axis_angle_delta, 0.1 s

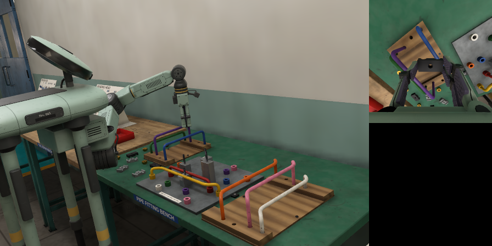R 714 58 161, 1 0 -100, -56 -83 -1, 55. Base. Camera -365 -1365 652, 58 77 -27, 77 -62 -13

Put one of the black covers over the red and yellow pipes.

position: -4.0 -4.4 0.0; rotation: -0.01 0.06 -1.00 8.5; gripper: 4.6
base: 0.0 0.0 0.0
